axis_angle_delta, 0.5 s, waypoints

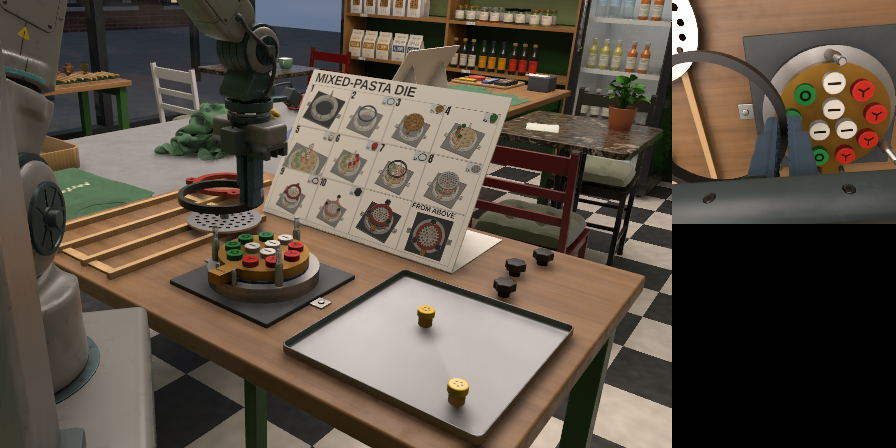R 394 -292 118, 1 0 -100, -81 -59 -1, 7. Base. Camera -528 -142 437, 89 -28 -36, -29 -96 3

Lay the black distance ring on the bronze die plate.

position: -10.4 -4.5 0.2; rotation: -0.55 0.83 0.04 0.5; gripper: 0.0
